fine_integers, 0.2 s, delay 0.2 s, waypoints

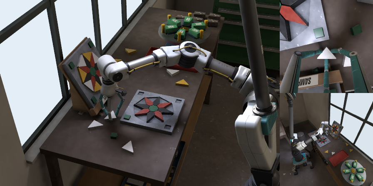R 753 102 819, 0 0 -100, 52 86 0, 33, tips 0 -22 199, 21 12 199, -20 11 200. Base. Camera -59 1149 1974, 42 -67 -61, -85 -52 -1
75260,10151,81890,8411,30266,-62,3329,0,-2228,19909,2074,1209,19924,-1986,1129,19960,0,0,0

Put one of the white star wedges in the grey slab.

73741,6881,85890,10829,29504,-38,1838,0,-1615,19774,1183,736,19674,-1062,587,19703,-5,-18,0
